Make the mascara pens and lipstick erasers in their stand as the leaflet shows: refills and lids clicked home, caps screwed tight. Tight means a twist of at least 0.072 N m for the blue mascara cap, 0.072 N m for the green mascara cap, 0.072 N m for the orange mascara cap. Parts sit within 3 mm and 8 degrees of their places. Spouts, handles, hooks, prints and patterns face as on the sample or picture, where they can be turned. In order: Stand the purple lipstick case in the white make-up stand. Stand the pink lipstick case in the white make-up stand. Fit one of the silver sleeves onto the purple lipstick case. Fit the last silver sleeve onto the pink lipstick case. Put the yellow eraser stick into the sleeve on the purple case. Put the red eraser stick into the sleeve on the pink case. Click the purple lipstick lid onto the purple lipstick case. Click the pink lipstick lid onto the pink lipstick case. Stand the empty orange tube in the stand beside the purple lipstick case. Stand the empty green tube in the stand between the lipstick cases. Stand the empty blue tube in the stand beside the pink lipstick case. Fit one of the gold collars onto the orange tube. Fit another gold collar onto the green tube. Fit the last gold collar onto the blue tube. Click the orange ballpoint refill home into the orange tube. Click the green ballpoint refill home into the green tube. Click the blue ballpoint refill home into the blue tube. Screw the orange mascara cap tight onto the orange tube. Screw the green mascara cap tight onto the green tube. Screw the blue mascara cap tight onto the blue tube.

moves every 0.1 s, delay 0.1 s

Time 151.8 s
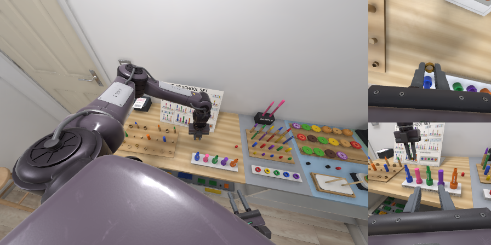C553 R555658271483522596598500518033e610588179 L522667344500600500600500498018e454563339 E534553

L548490474e548496494
L547491473
L547491472
L546492470
L545492469
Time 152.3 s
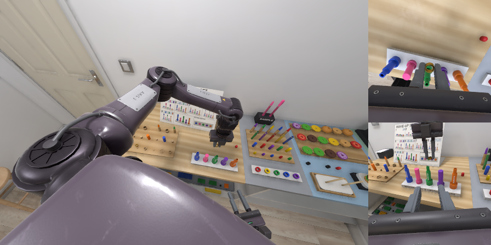C553 R555658271483522596598500518033e610588179 L549662329500600500600500499018e479563335 E534553

L541494470
L536496471
L529499475
L522502479500501500500
L512505487
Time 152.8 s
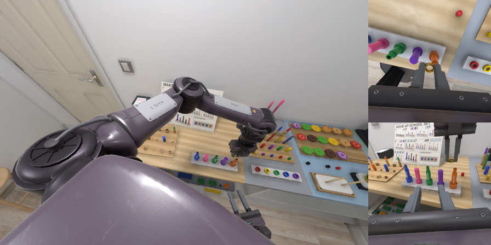C553 R555658271483522596598500518033e610588179 L569660314500600500600500498018e499564324 E534553

L505505494
L501503498
hold
hold
hold
hold
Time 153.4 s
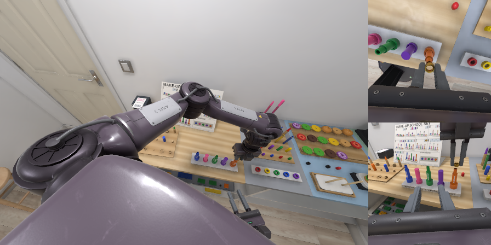C553 R555658271483522596598500518033e610588179 L572662312500600500600500498018e504566320 E534553

L498499500
L496500500
hold
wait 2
L499503500
L499506501
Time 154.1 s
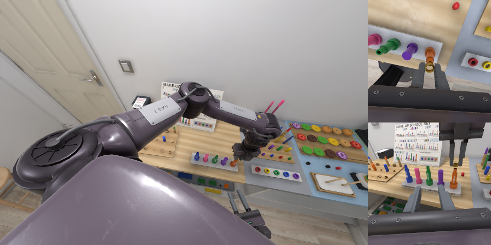C553 R555658271483522596598500518033e610588179 L572662312500600500600500498018e504566320 E534553

L499507501
L498507500
L498509499
L498511499
L499510499
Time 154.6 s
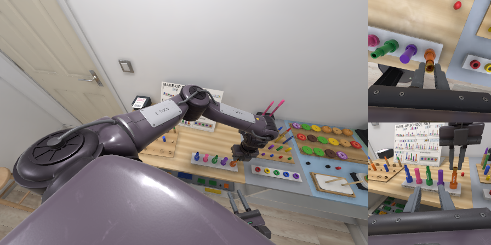C553 R555658271483522596598500518033e610588179 L572667312500600500600500498018e504568319 E534553

L499507500
hold
L498500500
hold
hold
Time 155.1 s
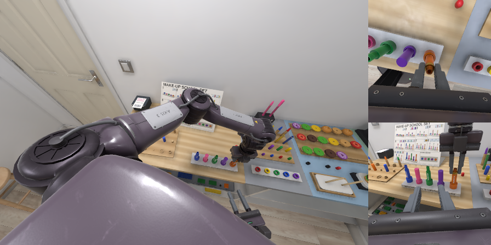C553 R555658271483522596598500518033e610588180 L572670312500600500600500498018e505570318 E534553

L498500500500500500514
hold
hold
hold
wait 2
L498497499
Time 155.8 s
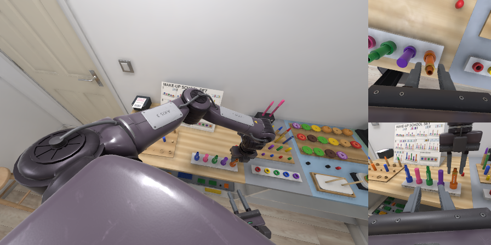C553 R555658271483522596598500518033e610588179 L572670312500600500600500498032e505570318 E534553

L498495499
L499490500
L499484500
L494480500
L486479502500499500500e490486513
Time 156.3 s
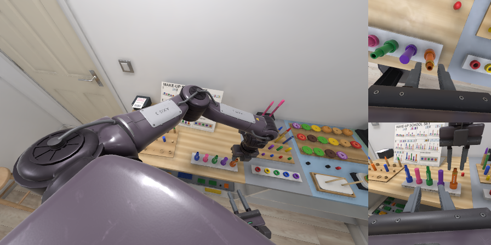C553 R555658271483522596598500518033e610588179 L572665312500600500600500498032e504568319 E534553

L473482506
L459488508500498500500
L450494510
L447498511500499500500
L447501511500498500500
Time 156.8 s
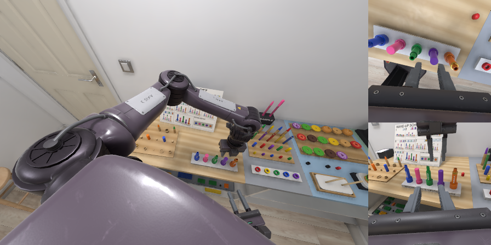C553 R555658271483522596598500518033e610588179 L553659316500600500600500500032e489563331 E534553

L447503510
L448504510500499500500
L448504510500498500500e454497508
L447505511e452495505
L447505511499499500500e453495501
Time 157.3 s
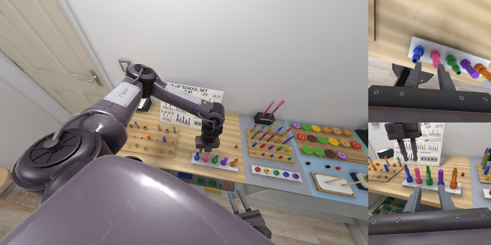C553 R555658271483522596598500518033e610588179 L525661322500600501600500504032e462563339 E534553

L447505511499498501500
L448505511500498500500
L448506511
L448507510500499500500
L448507510500498500500
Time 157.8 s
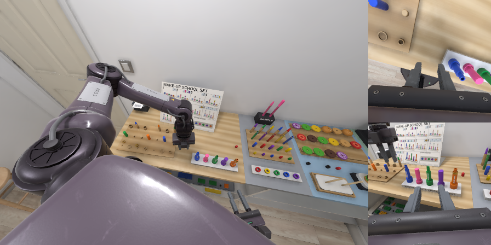C553 R555658271483522596598500518033e611588179 L496664328500600500600500506032e434560337 E534553

L449507511500498500500
L449507511500498500500
L449507511
L449508510500499500500
L449508510500498500500
